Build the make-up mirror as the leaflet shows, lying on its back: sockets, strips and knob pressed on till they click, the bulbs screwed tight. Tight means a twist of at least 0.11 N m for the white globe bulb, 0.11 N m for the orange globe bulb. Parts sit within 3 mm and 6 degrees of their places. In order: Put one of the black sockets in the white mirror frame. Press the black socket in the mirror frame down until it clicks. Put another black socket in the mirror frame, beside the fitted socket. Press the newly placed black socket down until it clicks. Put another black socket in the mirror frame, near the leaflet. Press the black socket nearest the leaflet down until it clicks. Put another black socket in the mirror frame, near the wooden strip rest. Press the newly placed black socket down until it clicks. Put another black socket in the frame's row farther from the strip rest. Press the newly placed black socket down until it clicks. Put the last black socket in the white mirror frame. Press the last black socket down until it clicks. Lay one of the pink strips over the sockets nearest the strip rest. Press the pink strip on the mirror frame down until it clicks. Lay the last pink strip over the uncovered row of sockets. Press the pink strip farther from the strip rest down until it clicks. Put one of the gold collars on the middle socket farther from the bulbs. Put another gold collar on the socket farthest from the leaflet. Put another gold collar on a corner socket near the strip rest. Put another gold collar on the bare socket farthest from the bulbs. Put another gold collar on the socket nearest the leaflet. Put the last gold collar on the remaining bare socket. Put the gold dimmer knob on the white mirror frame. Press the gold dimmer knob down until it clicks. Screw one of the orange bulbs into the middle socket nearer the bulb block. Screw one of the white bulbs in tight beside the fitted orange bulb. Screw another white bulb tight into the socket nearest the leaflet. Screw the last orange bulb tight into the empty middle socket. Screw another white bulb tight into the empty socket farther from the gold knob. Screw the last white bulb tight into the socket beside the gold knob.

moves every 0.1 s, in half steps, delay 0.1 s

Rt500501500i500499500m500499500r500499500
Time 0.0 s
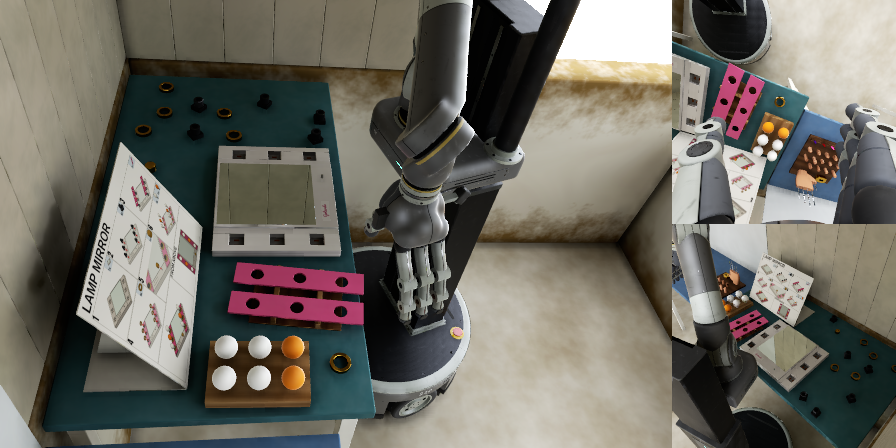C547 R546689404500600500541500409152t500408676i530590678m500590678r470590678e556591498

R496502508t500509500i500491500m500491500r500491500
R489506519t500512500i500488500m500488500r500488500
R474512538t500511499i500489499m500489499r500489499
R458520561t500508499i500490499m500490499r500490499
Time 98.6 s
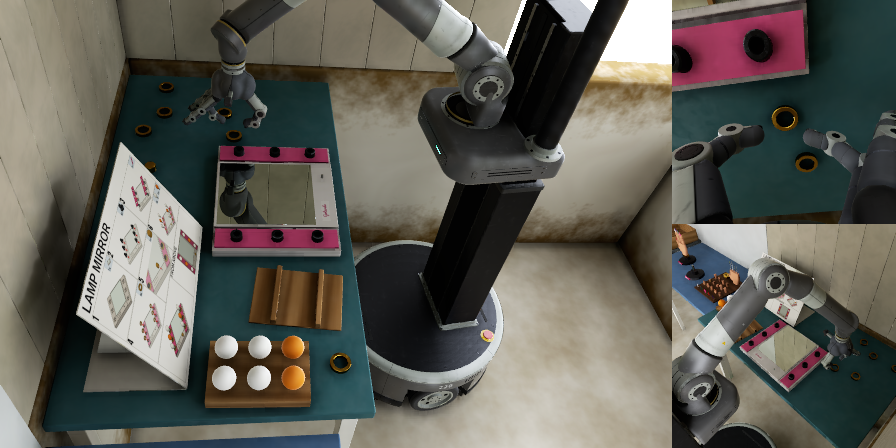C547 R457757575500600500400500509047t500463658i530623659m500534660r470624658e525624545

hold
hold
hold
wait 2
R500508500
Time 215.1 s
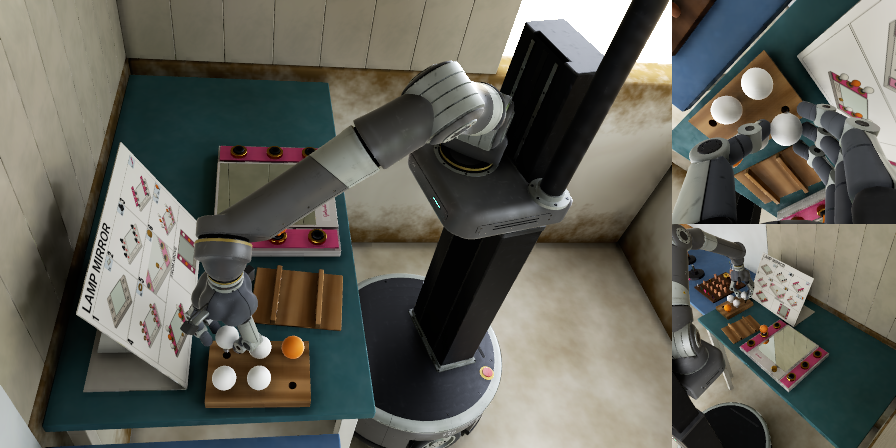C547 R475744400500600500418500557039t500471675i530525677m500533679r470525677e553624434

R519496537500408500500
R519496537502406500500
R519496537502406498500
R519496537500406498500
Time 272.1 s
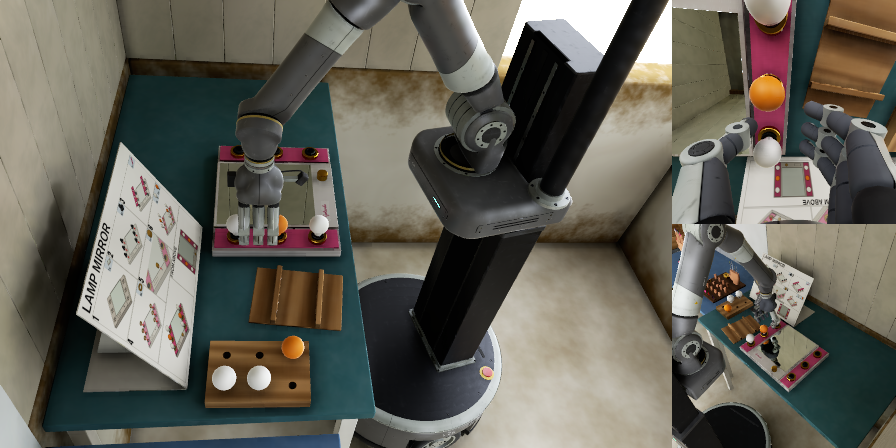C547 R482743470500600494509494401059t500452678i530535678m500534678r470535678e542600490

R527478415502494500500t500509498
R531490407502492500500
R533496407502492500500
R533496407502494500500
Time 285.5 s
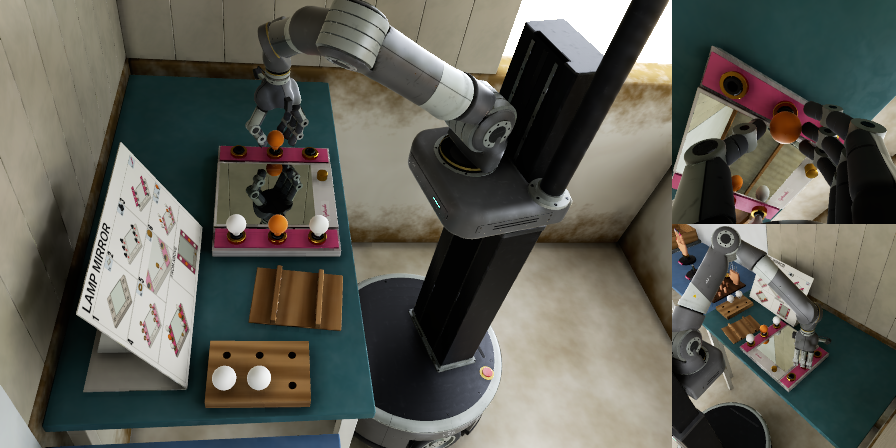C547 R486746552500600500577500563048t500463676i530534678m500535678r470534678e520624476

R502500498500390500500
R502500500500388500500
R502498500500388500500
R502498500500388500500
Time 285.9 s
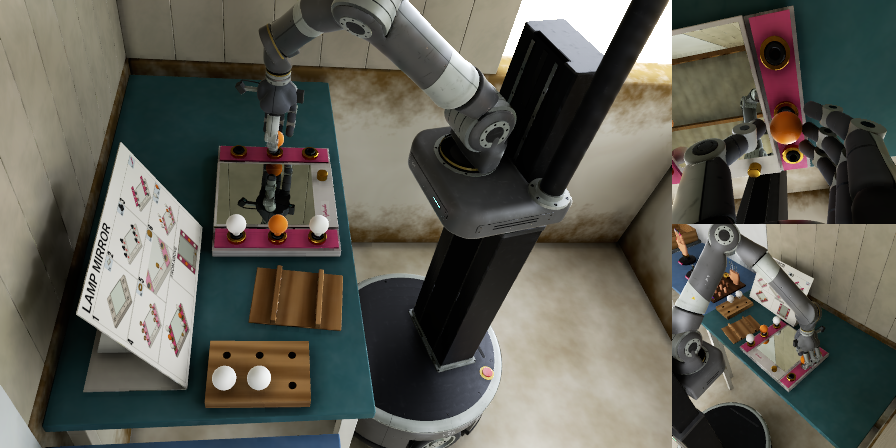C547 R487746552500600500502500600049t500463676i530534678m500535678r470534678e526614486

R502500500498388500500e522472547
R502500502498388500500
R502500502500388500500
R502498502500390500500
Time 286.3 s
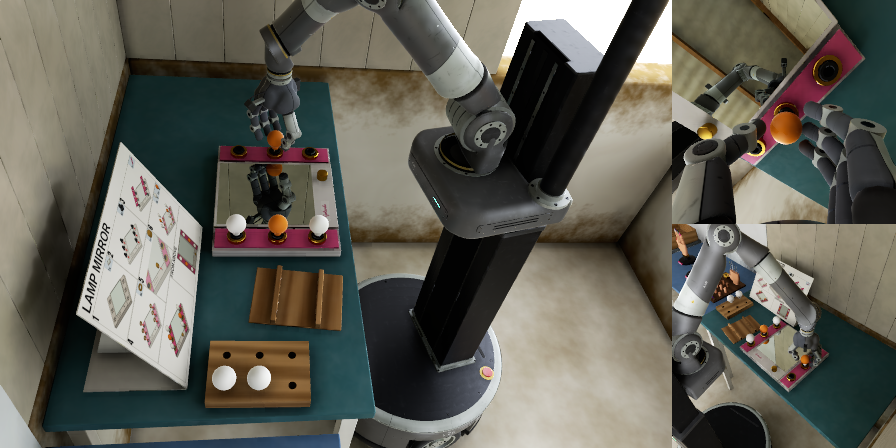C547 R487746552500600500424500565049t500463676i530534678m500535678r470534678e531607497

R500498502500390500500
R500500502500388500500
R500500502500388500500
R500500504500390500500
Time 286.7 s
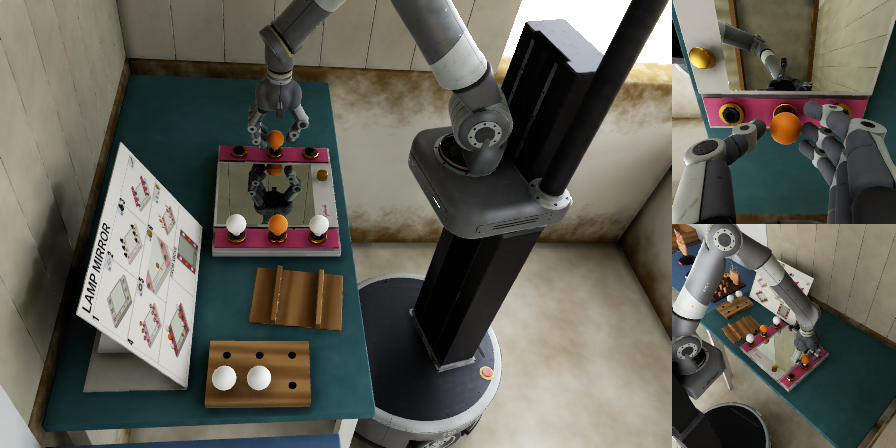C547 R487745552500600500401500484049t500463676i530534678m500535678r470534678e536603508

R498500504500388500500e513496534
R498500502500388500500
R498500500500388500500
R500500500500388500500
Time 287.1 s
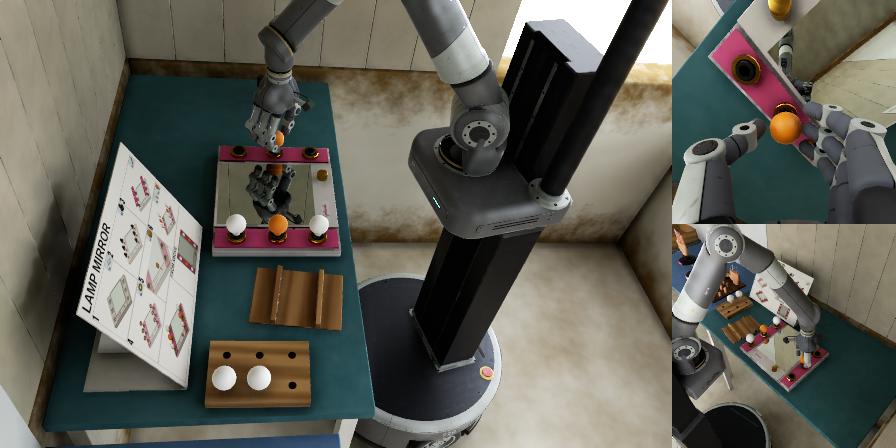C547 R487745553500600500449500414049t500463676i530534678m500535678r470534678e540601516

R498500500500388500500t500504500i500496500m500496500r500497500
R498500500500390500500t500505500i500495500m500494500r500496500
R498500500500394500500t500505500i500495500m500499500r500496500
R500500500500430500500t500502499i500499499m500498499r500501500
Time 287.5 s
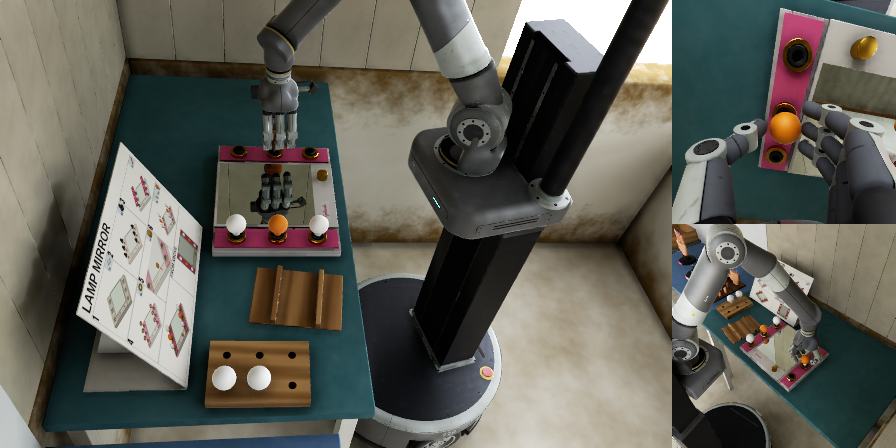C547 R486745553500600500533500406045t500466676i530531678m500533679r470532678e544601524

Rt500508498i500497499m500495499r500498500
R500500500500524500500t500516495i500493498m500490497r500493498e500500502
R500500500500562500500t500521492i500490497m500486496r500489497
R502500500500582500500t500519493
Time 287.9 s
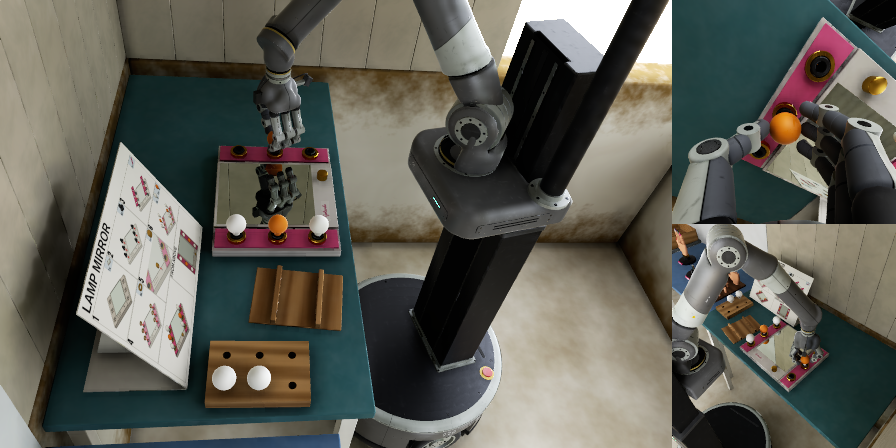C547 R486745553500600500554500416040t500470675i530527677m500533678r470529677e545601527

R502500496500596500500t500516495i500494499m500483496r500494499
R504500496500608500500t500511497i500498500m500485497r500498500
R504500496500614500500t500508498i500501501m500487497r500501501
R502500496498614500500t500504499i500504501m500488498r500504501
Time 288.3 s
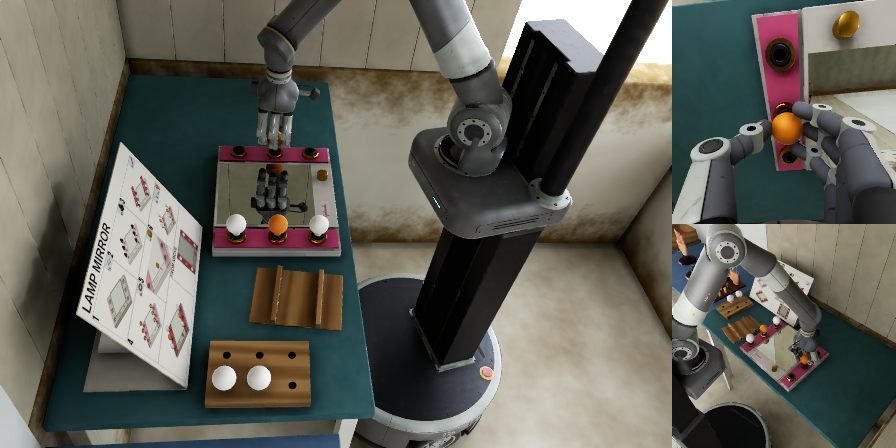C547 R487745553500600500484500401038t500474674i530519675m500535678r470520675e542601522

R502500496498614500500t500502500i500505502m500490498r500505502
R500502498500614500500t500500501i500505502m500491499r500505502e478508457
R500502498500614500500t500500501m500492499
R500502498500612500500t500500501i500503501m500493499r500503501
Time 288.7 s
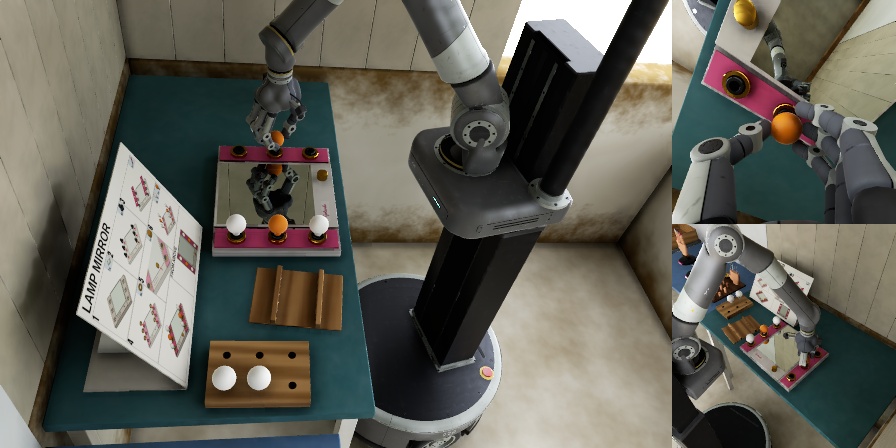C547 R487745553500600500413500450039t500472675i530523677m500534679r470525677e539602513

R502502500500612500500t500500499
R502502500500614500500t500500499i500502500m500494499r500502500
R500502498500614500500t500500499m500495499r500502500
R500502498500612500500t500500501
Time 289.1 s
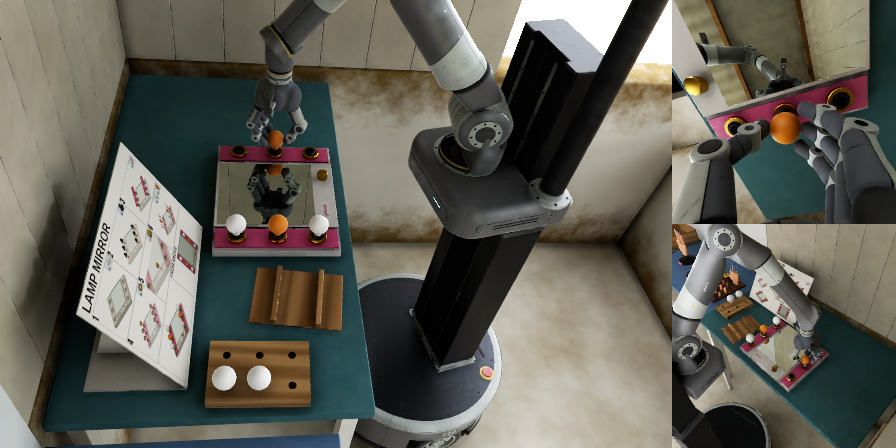C547 R487745552500600500406500535040t500470675i530526678m500533679r470527678e535604505

R500502498500614500500t500503500i500499500m500493499r500499500e474524449
R500502498500612500500t500507499i500497499m500491498r500497499
R498502498500612500500t500510497i500496499m500490497r500495499
R500502500500614500500t500507498i500498499m500491498r500497499
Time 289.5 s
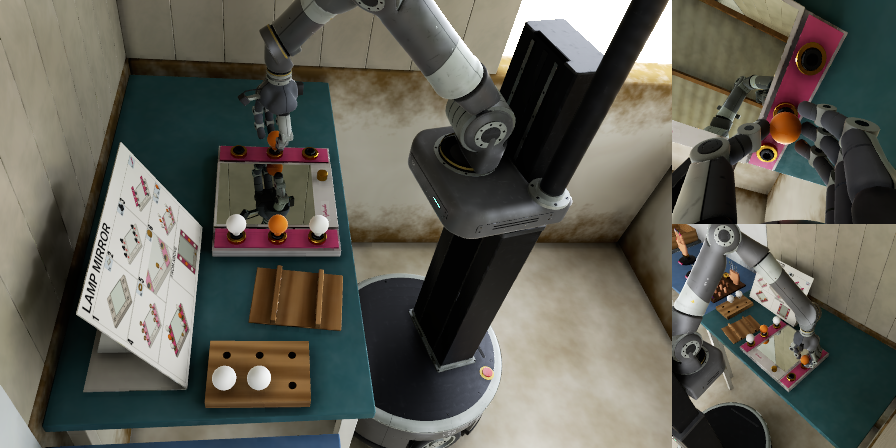C547 R487746552500600500467500595040t500470676i530526677m500533679r470527678e530609494

R498502500500612500500t500505499r500499500
R498502500500612500500t500503500i500501501m500492499r500502501
R500502500500614500500t500501500i500502501m500493499e472550445
R500502500500612498500t500501500
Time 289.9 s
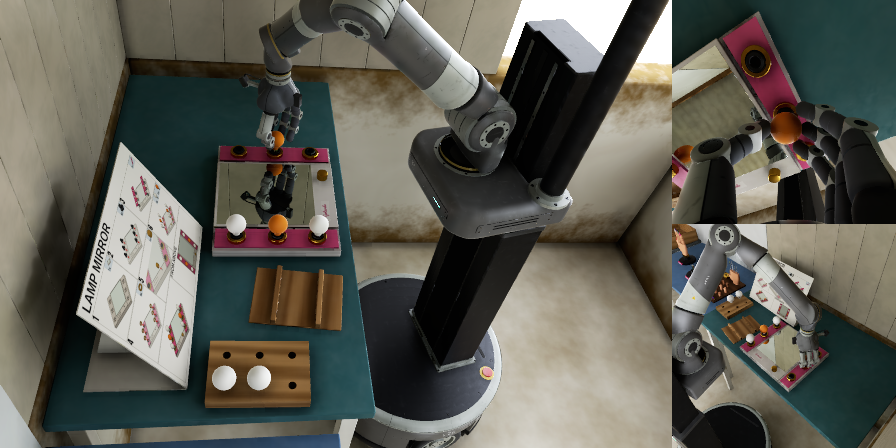C547 R486746552500600500552500585039t500471675i530524677m500533679r470525677e524617483

R500502500500612498500t500501500r500502500
R500502502500614500500t500501500i500501501m500494499
R500502502500614500500t500501500
R500504502500612500500i500501500m500495499
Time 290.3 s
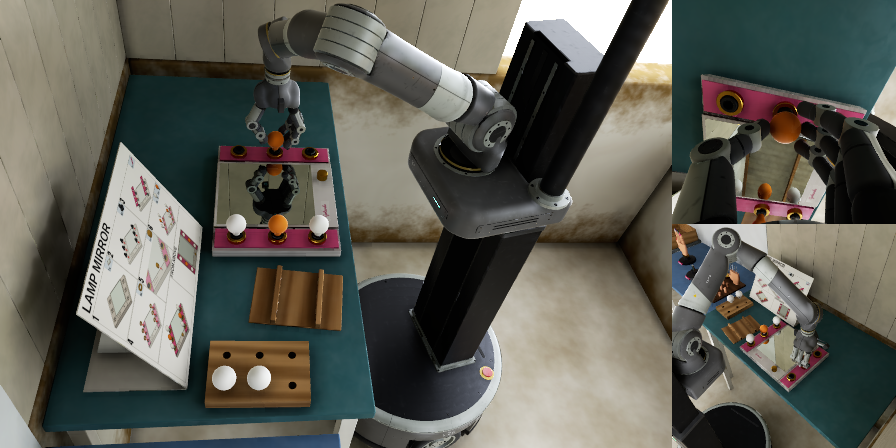C547 R486746552500600500599500514040t500469676i530525678m500533679r470527678e518629472

R502504502500612500500
R502502502500614498500
R502504502500614498500i500501500
R504504504500612500500t500501500m500497499
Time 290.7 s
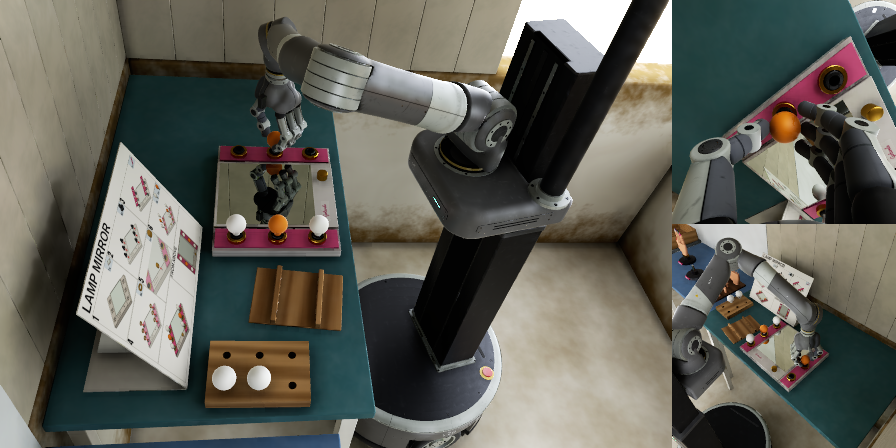C547 R486746553500600500574500432040t500469676i530526678m500532679r470528678e514643464

R504502502500610500500t500501500i500500501m500499500
R504502502498600500500t500499500i500501500m500501500r500501500
R502504502498560500500t500497500i500502500m500502500r500503500
R502504500500520500500t500496500i500504500m500503500r500504500
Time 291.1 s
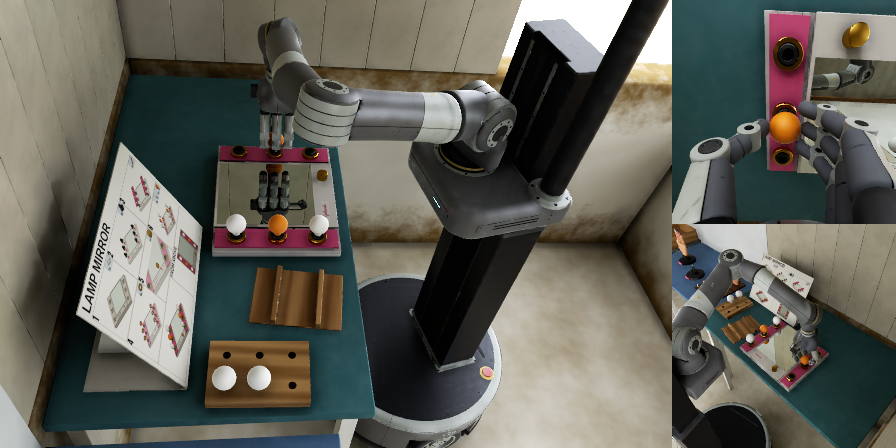C547 R486746553500600500500500400041t500469676i530527678m500533679r470528678e511657459

Rt500495500i500506500m500504500r500505500
Ri500506500m500503499r500504500
Rm500499499r500503500
R500500502500492500500
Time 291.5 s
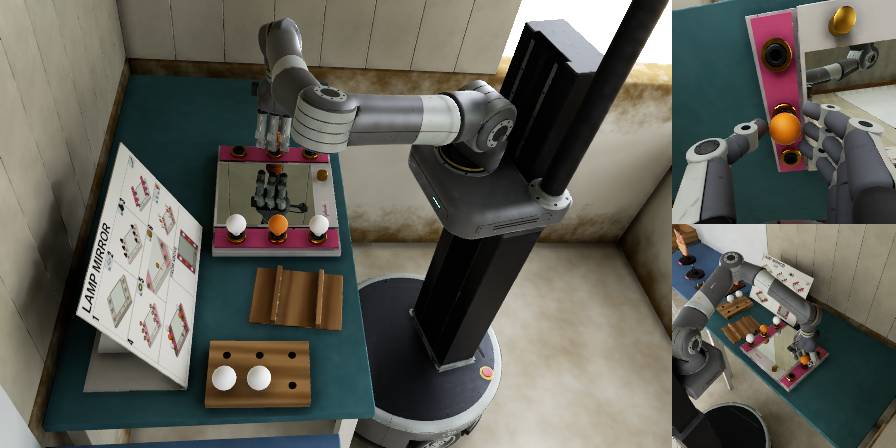C547 R486746553500600500491500400050t500464676i530532678m500537679r470533678e511658459

R500500500500452500500e502478508
R498498498500408500500
R498498498500390500500m500499500
R498500500500388500500
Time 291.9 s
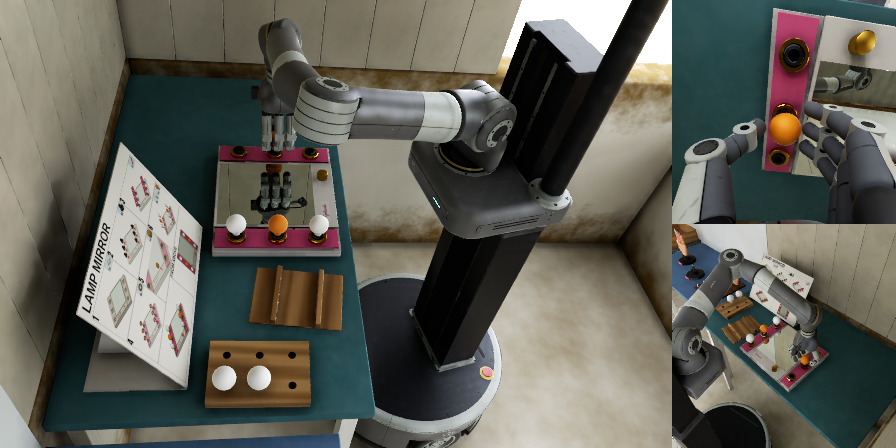C547 R486746553500600500527500404049t500463676i530534678m500536678r470534678e512653460

R498500500500388498500
R498498498500388500500
R500498496500386500500
R502500498500386500500
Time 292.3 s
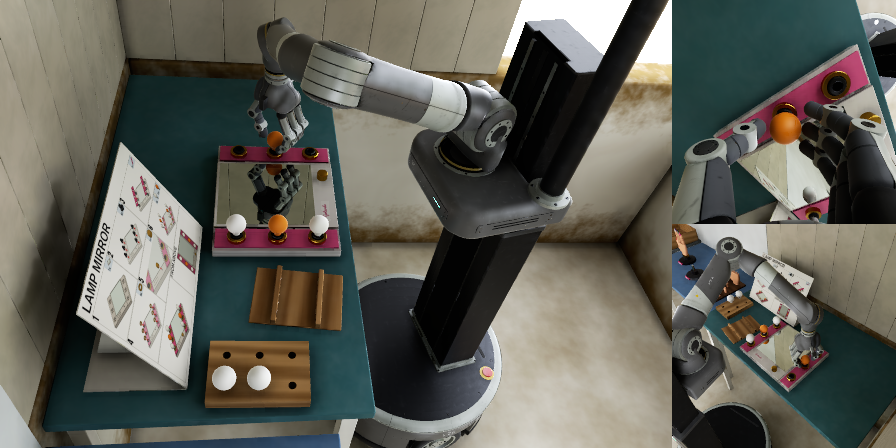C547 R486746553500600500591500459049t500463676i530534678m500535678r470534678e515638467

R500500498500388500500
R500498498500390500500
R502498498500388500500
R502500498500388500500
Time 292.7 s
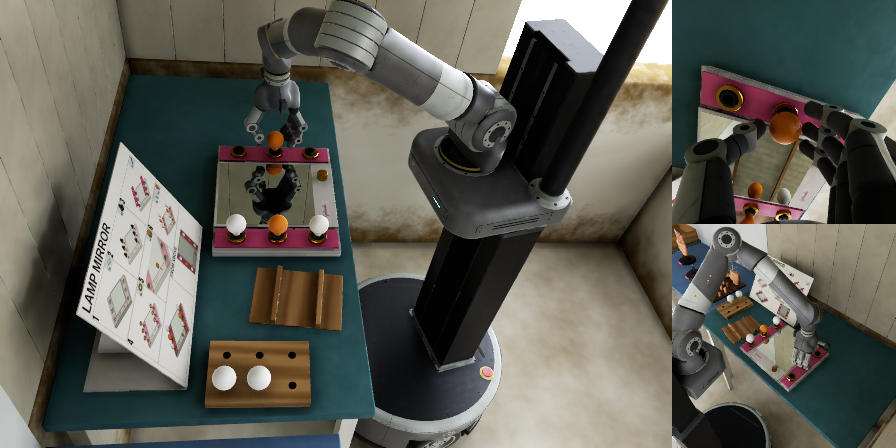C547 R486746552500600500590500545049t500463676i530534678m500535678r470534678e520624476

R502500498500388500500e524458543
R502498498500388500500
R502498500500388500500
R502500502500388500500
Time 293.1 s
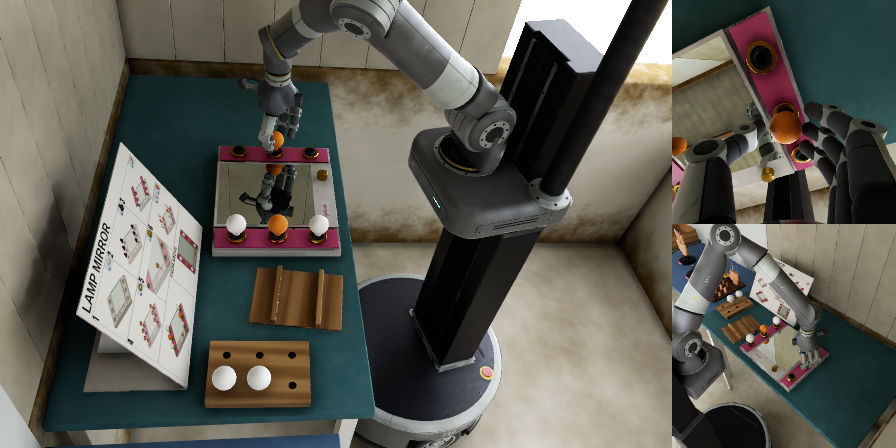C547 R486746552500600500523500597049t500463676i530534678m500535678r470534678e526614486

R502500500498388500500
R502500500498388500500
R502498502500388500500
R502498502500388500500e519482539
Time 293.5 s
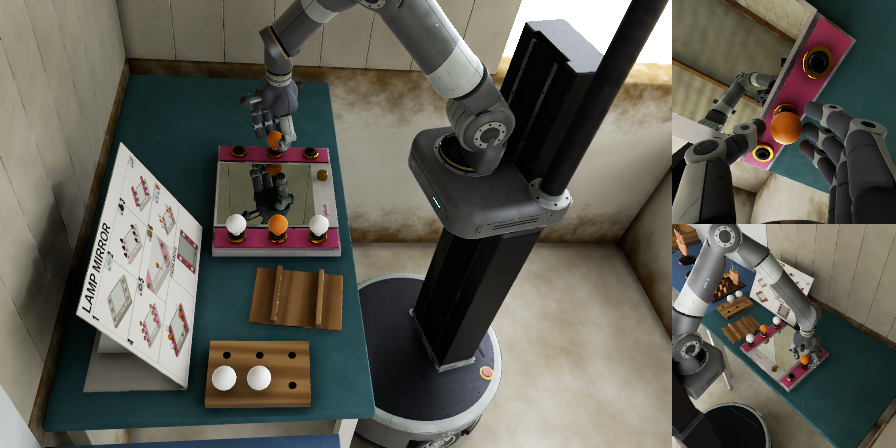C547 R487746552500600500439500580049t500463676i530534678m500535678r470534678e531607498

R502500502500388500500
R502502502500390500500
R500500502500388500500
R500498502500388500500m500499500
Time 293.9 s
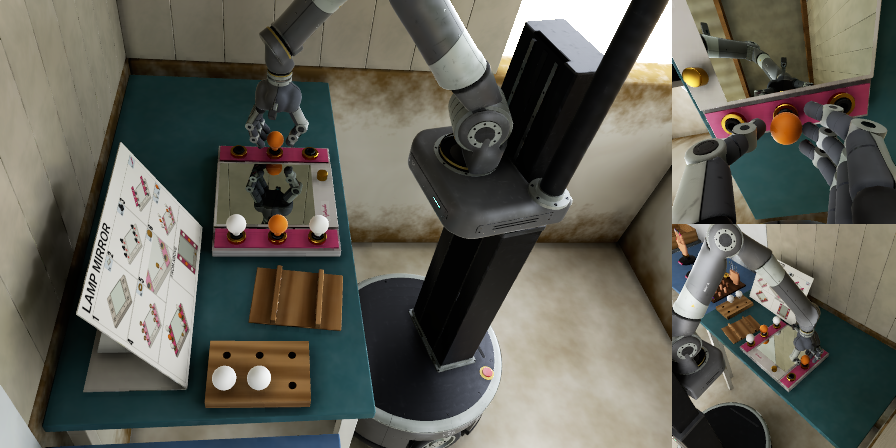C547 R487746552500600500400500505049t500463676i530534678m500535678r470534678e536603508

R500498502500388500500
R500500502500388498500
R498500502500390498500
R496500502500390500500e513498532
